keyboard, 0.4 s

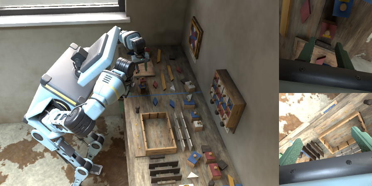R -50 898 919, 0 100 0, 28 0 96, 110. L 39 1085 1414, 13 99 1, -96 13 -25, 45. Base. Camera 1211, 1 68 74, 100 -2 0

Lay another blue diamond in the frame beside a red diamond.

L> d48 s98 q4 j3
